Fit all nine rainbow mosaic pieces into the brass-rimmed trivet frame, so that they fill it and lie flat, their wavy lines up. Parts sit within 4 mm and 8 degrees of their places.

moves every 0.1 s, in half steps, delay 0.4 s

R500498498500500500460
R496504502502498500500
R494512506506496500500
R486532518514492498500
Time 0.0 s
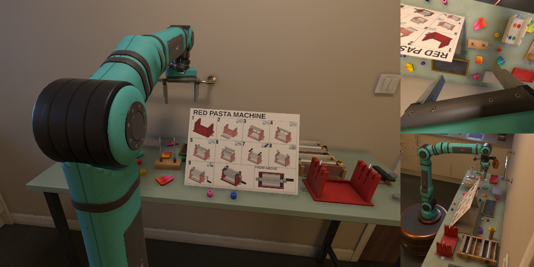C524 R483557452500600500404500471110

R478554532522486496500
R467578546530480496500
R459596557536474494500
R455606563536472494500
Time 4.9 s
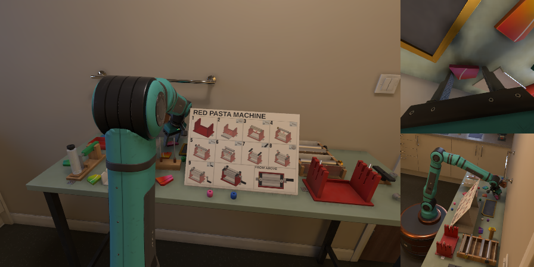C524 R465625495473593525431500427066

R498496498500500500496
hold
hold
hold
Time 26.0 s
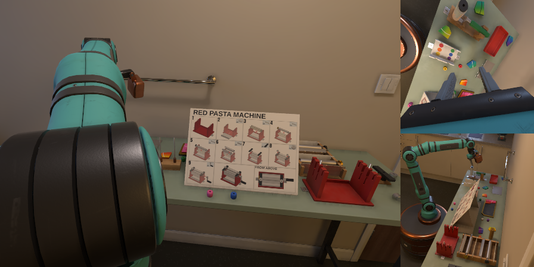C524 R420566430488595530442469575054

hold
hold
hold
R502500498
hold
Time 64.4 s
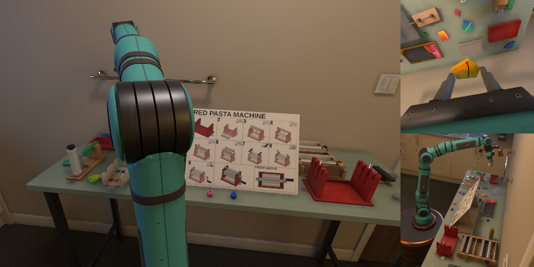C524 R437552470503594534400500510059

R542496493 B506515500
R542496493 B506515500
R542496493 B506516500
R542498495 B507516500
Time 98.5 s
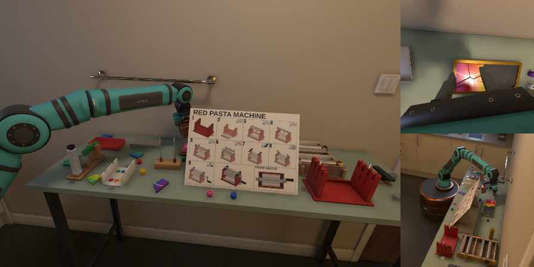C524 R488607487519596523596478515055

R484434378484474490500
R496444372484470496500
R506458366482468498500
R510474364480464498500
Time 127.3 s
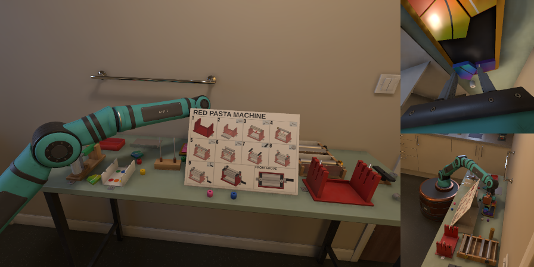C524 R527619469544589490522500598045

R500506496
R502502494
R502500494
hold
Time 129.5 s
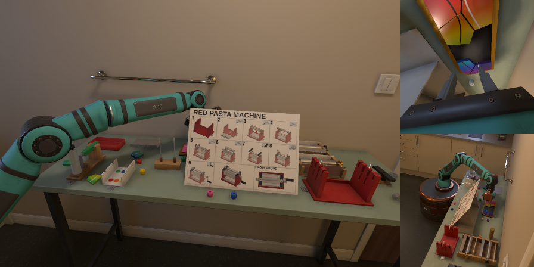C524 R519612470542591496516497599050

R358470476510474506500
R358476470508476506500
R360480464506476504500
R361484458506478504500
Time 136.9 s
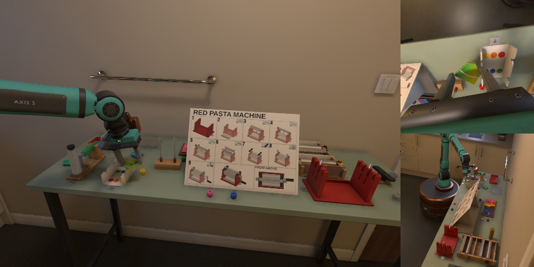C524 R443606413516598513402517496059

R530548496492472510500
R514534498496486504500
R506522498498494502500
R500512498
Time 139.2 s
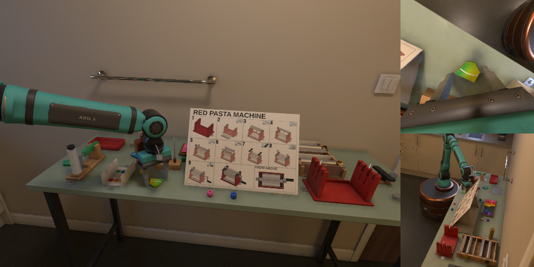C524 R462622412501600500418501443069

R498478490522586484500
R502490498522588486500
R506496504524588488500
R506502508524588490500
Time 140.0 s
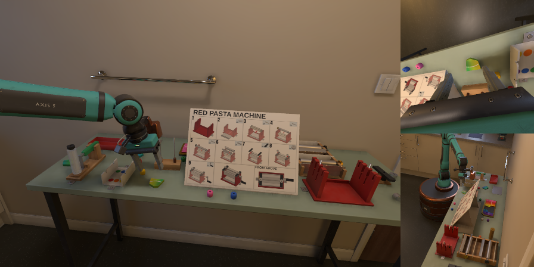C524 R460606406525597509406522524069

R508516514532582492500
R508520512530576492500
R508526510528564492500
R506532508522550494500
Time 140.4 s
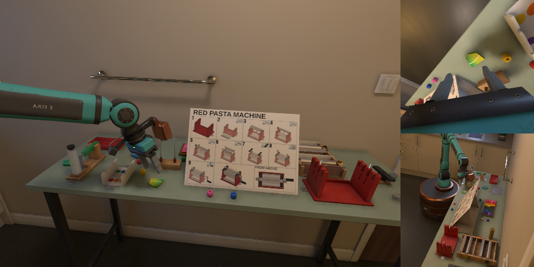C524 R462608408534594509431519570069

R502532506516532496500
R502526502508518498500
R500516500
hold
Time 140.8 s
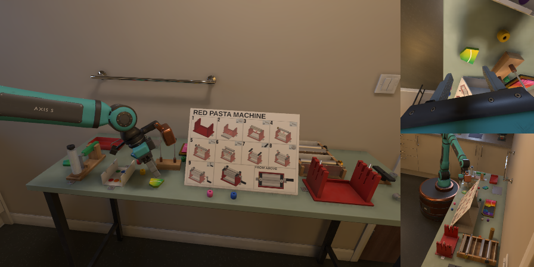C524 R463612411542591508469506595069

hold
hold
hold
R498498498500500500496
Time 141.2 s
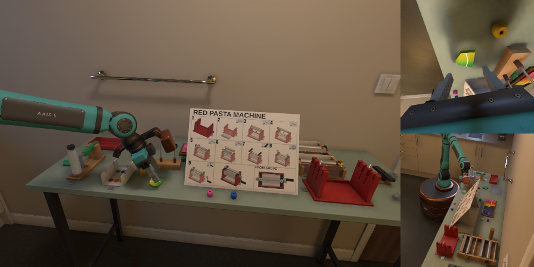C524 R464617412544589507483500599069

hold
R498498498500500500496
hold
R500496498500500500497
hold
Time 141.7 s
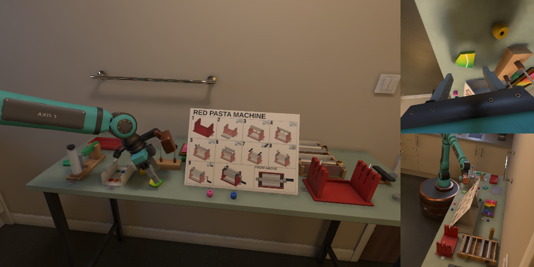C524 R464617412544589507483500599065

hold
R498498496
hold
hold
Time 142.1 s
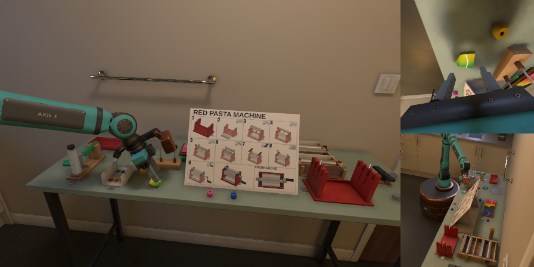C524 R464617412544589507484500599058

hold
R498508498
R498520498
R498528496
R498528496502500498500
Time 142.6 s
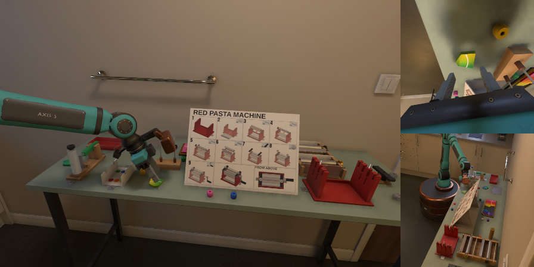C524 R464617411544589507484500599058

R498524496
R496520498
R498512498
hold
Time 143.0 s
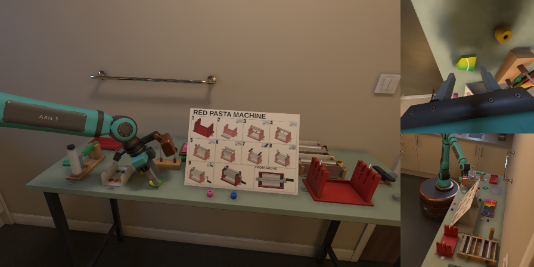C524 R464621411544589507484500599058

hold
hold
R498496498500500500496
hold
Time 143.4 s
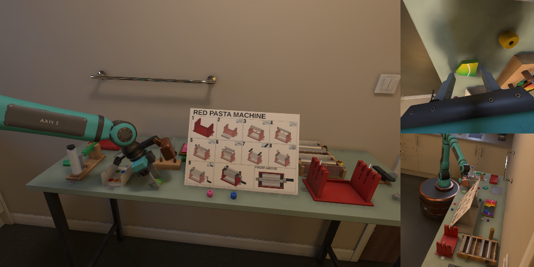C524 R463624411545589508484500599058

R500496498500500500496
R500498498
R500498498500500500496
hold
R498498498500500500496
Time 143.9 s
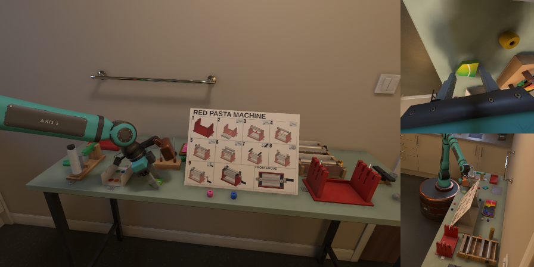C524 R463624411545589508484500599054

hold
hold
hold
R500486498
R500470500
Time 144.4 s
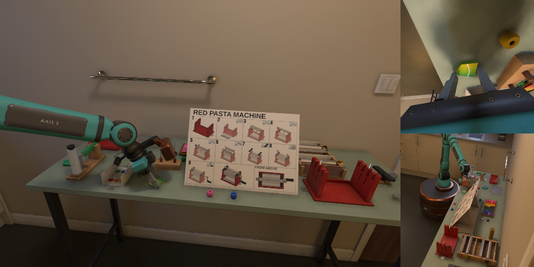C524 R463624411545589508484500599046

R500442506502498500500
R502416514504494502500
R504390524506490504500
R508374536506488506500
R509370548506486506500
R511372562506484504500
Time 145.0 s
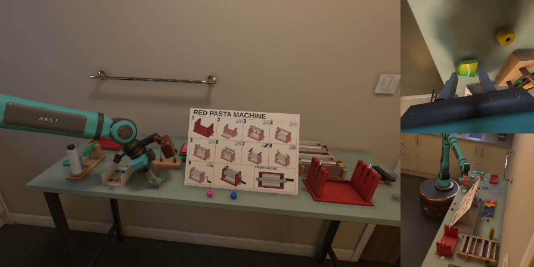C524 R464621412545589508483500599046

R515382576506484502500
R519392590504486502500
R523412604500488500500
R528432616498490498500
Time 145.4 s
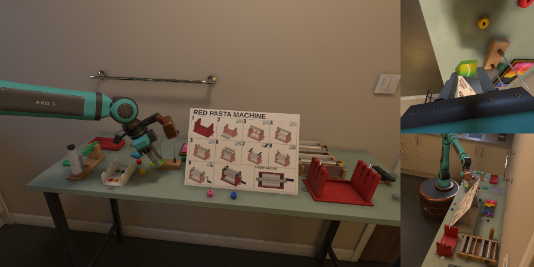C524 R465602417542590513477496597046

R538456623496492496500
R546480627494496494500
R556506621494500496500
R566528615496504496500
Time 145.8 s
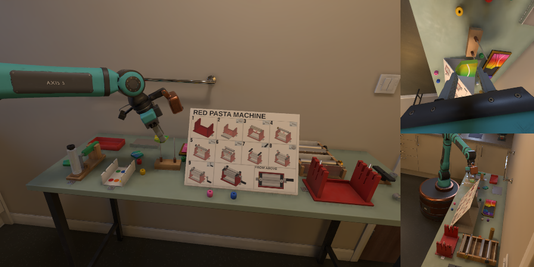C524 R468584431539590518469494595046

R575550599500508498500
R583564587502512500500
R587576573504514500500
R591580567504516500500
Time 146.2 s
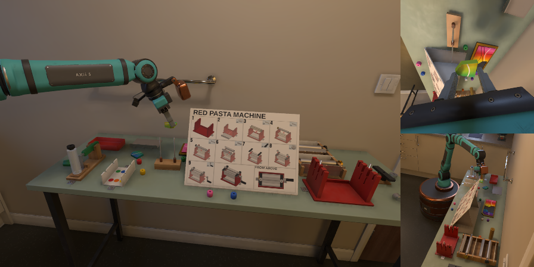C524 R475579452540590516467499594046

R591586561502516498500
R591586555500518498500
R585588549498516496500
R579584543498516496500
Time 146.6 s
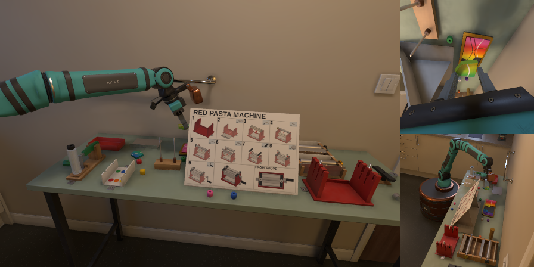C524 R489589468541590513472499596046

R564578533498512496500
R548566525498510496500
R528550514
R514534506
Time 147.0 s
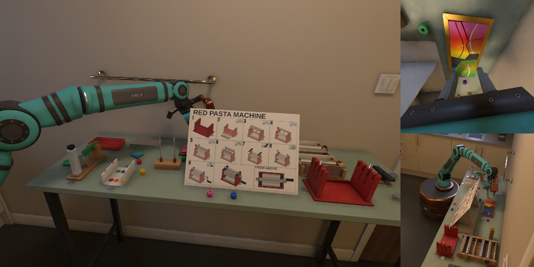C524 R504604478543590509482498598046

R504518500
hold
hold
hold
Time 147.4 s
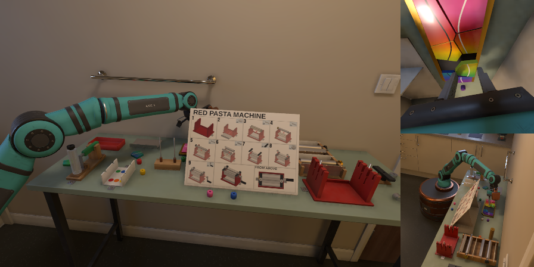C524 R513616483545589506488500599046

hold
hold
hold
R500500498
R500504498
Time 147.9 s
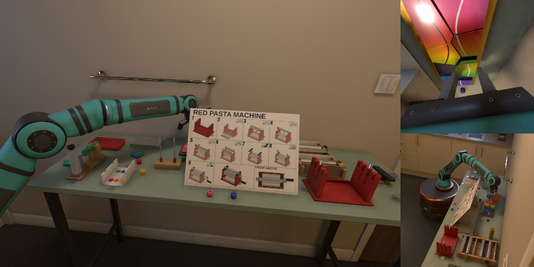C524 R514619483545589505488500599046

R500508498
R498508498
R498508498
R498506498
R496506500
R492504502
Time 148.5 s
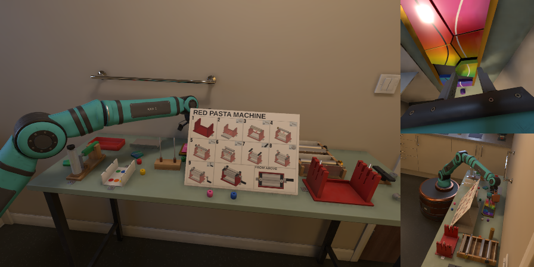C524 R514620483545589505488500599046

R492504502
R494504500
hold
hold
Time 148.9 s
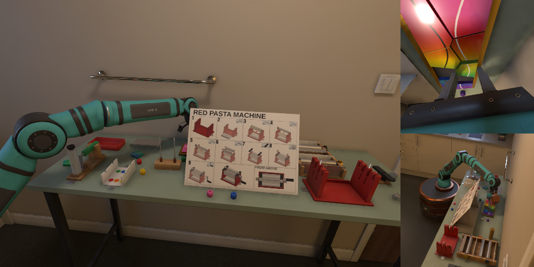C524 R514622483545589505488500599046

hold
R500498498500500500510
R500498498500500500505
hold
hold
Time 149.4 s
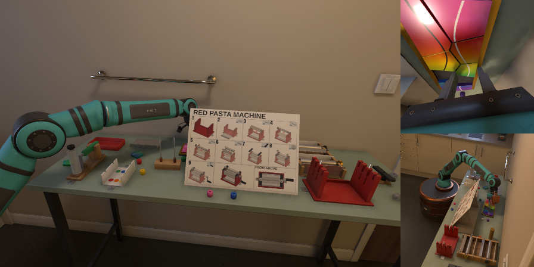C524 R513623484545589506488500599046

hold
hold
R496486498500500500508
R494470496500496500500
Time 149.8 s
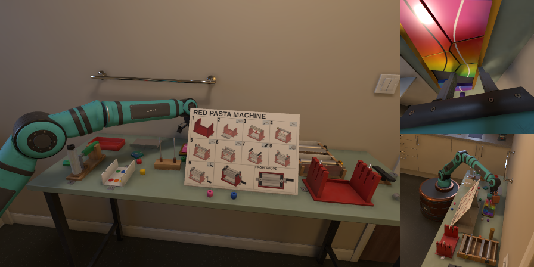C524 R513623484545589505488500599051

R480446492500488502500
R460428485500476506500
R432416479500460508500
R408416473500446510500
R390424467498436506500
R378434464494430504500
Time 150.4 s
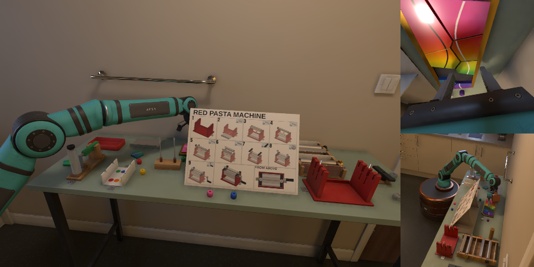C524 R512620484545589506486500599059

R370448464490428498500
R366458464486428494500
R364466462484428492500
R364470462484428490500
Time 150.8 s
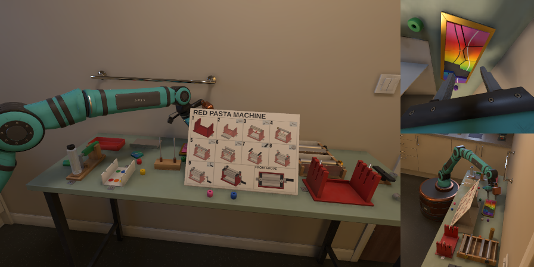C524 R499607480538591517460500592059

R362474462482428488500
R362476462482426486500
R360478462480426484500
R362480462480428484500
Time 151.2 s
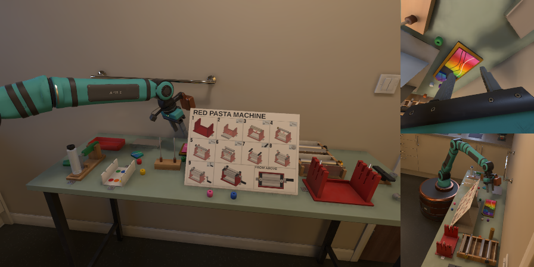C524 R478599475532592524427508567059

R363482460480428484500
R362482462480428484500
R363484460480428484500
R362484462480428484500
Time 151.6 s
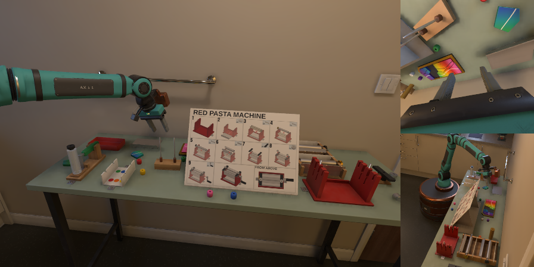C524 R455596469528592527407520530059

R362488462480428484500
R362490462480426484500
R360494462480426486500
R360498462480424488500
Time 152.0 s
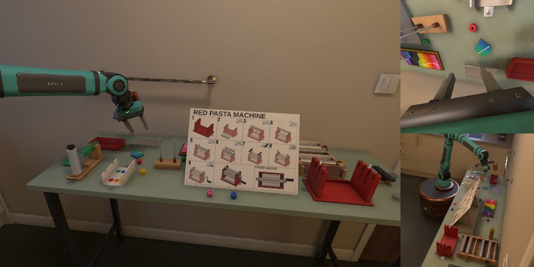C524 R433593463527592528406531487059

R362504462480424490500
R362510462478422492500
R366520462474422498500
R368532464472420506500
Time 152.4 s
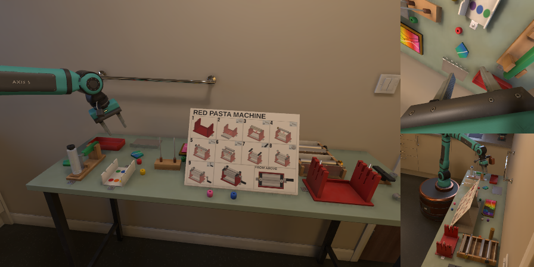C524 R410592457524593528423536447059

R376550466468420520500
R386562466466422530500
R402574471465428538500
R414576473467436540500
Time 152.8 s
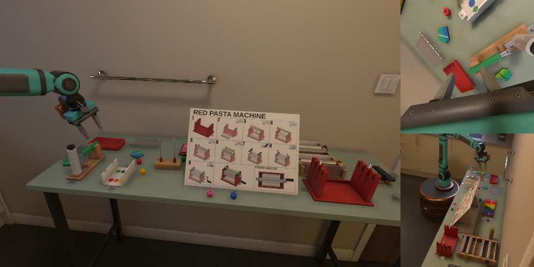C524 R387594451518595526457531415059

R432574477473450538500
R450566483482462530500
R470550488490476520500
R484536494494488512500
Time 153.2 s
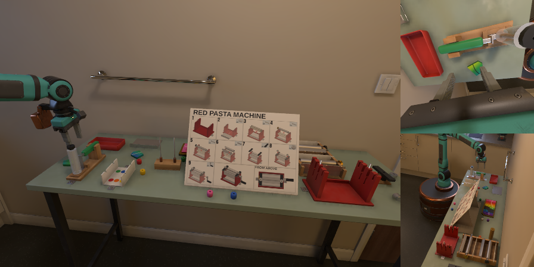C524 R368603446497599511496511401059

R492520496
hold
hold
hold
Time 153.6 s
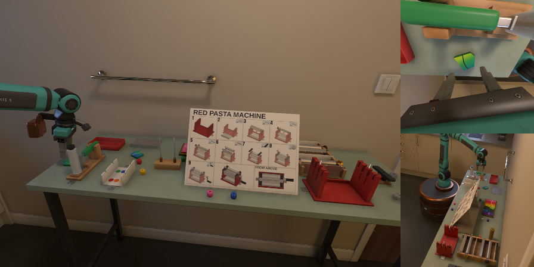C524 R359615444478598496521501402059

hold
hold
hold
hold
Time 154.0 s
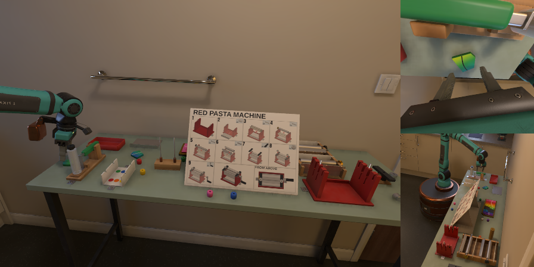C524 R358618443476597494523500403059

R500508498500498500500
R502520498
R502528498500496500500
R502528498
R500524496
R500518498
R498510498
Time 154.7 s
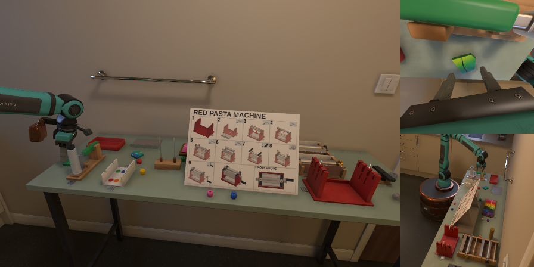C524 R358620443476597494523500403059

R498504498
hold
hold
hold
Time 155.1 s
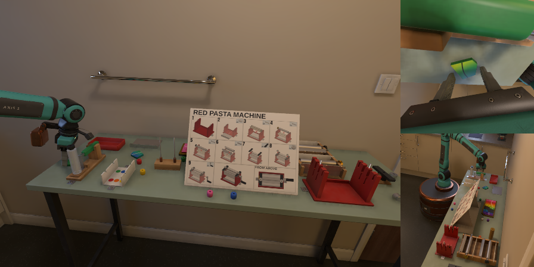C524 R358624443476597494524500403059

R500498498500500500496
hold
R500498498500500500496
hold
R498496498500500500496
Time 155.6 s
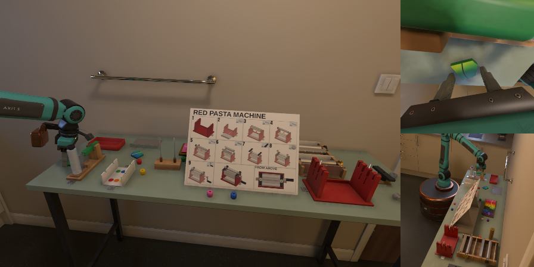C524 R358625443476597494524500403059

hold
R498496498502500500496
hold
hold
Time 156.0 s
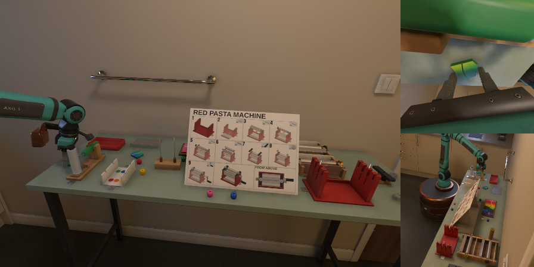C524 R358625443476597494524500403048

R500498498500500500500
hold
hold
hold
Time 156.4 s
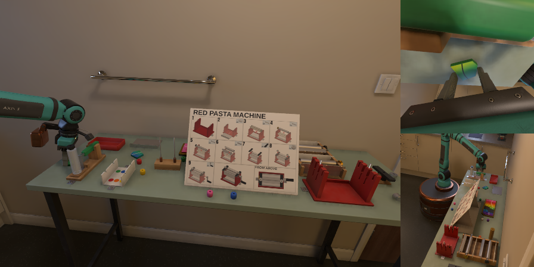C524 R358625443476597494524500403047

R498486498
R500472498502504498500
R508446500504510490500
R518422504510520482500
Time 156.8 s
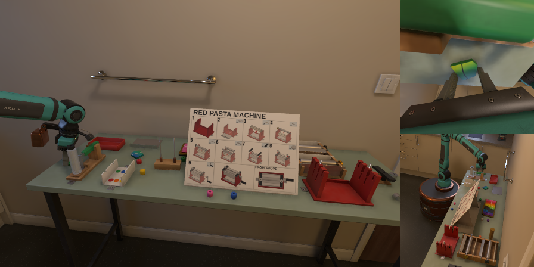C524 R358625443476597494524500403047

R532398508516536472500
R546386513524550464500
R560384515531562462500
R572394517534570464500
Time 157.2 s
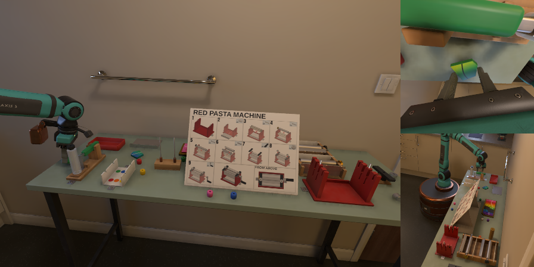C524 R359620444478598496521501402047

R588412519534576472500
R600432521532580482500
R612454523530584492500
R620472524528586502500
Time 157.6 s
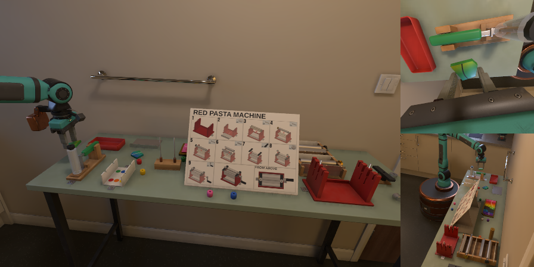C524 R367602446498599512494512401047

R626488524526586508500
R630496522524586512500
R632502522522586516500
R634508522522586518500
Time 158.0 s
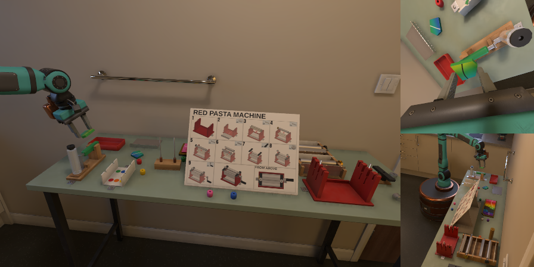C524 R383591450516595525453530417047

R636512524522586518500
R636514524522586518500
R636516524522586520500
R636518524522586520500
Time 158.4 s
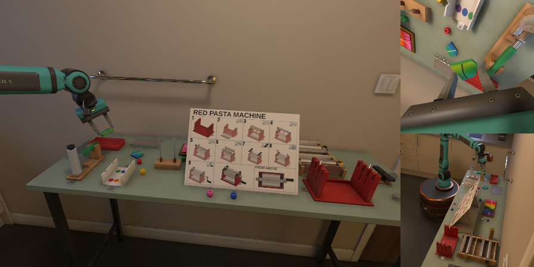C524 R405591454522593528418533454047

R638520524522584518500
R638520524522584518500
R638520524522584518500
R638522522522584518500
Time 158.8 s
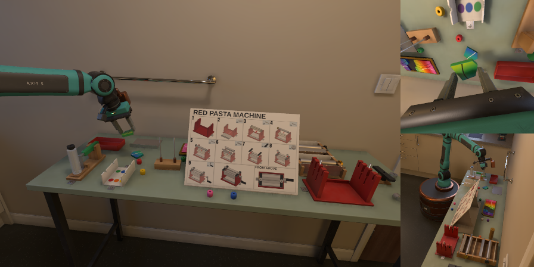C524 R427593458525593528403525503047

R636524524520582516500
R636526524518582514500
R634528524518582514500
R636530522516584514500
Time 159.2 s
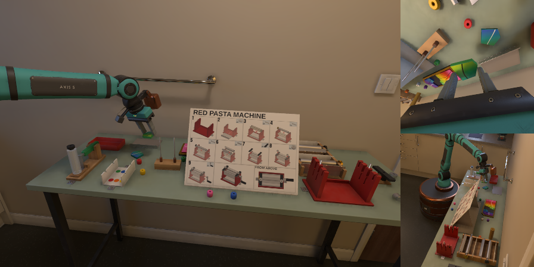C524 R450596462527592527414511550047

R636532520512584514500
R634532520508582514500
R632536516500582516500
R630540510496580516500
